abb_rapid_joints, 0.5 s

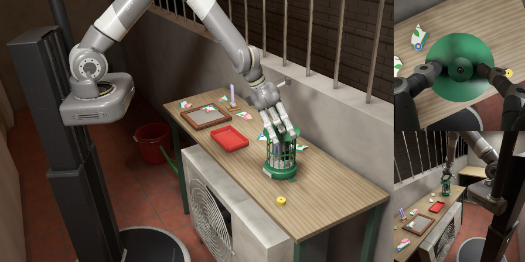R joints -22 43 -28 107 62 20 28, 705 -6 208, 43 -1 -90, 0 -100 0, 56, tips 0 -41 175, 30 125 157, 0 39 178, -30 124 157. Torso joints 905. Base. Camera 517 -1191 883, -8 86 -50, 99 4 -10
MoveAbsJ [-21.7,43.2,-27.8,106.8,61.8,20.4,27.8], vmax, fine, tool0;
g_MoveTo 56.3;
Set_thumb [0.0,-40.6,175.5];
Set_index [30.3,124.7,156.6];
Set_middle [0.0,39.0,177.8];
Set_ring [-30.3,124.5,156.8];
Set_torso [905.4];
Set_base [0.0,0.0,0.0];

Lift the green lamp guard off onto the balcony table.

MoveAbsJ [-21.1,43.1,-27.5,106.9,61.9,20.4,27.2], vmax, fine, tool0;
g_MoveTo 30.3;
Set_thumb [0.0,-27.2,173.8];
Set_index [30.3,121.7,159.6];
Set_middle [0.0,20.9,175.2];
Set_ring [-30.3,121.5,159.9];
Set_base [-0.2,0.0,0.0];
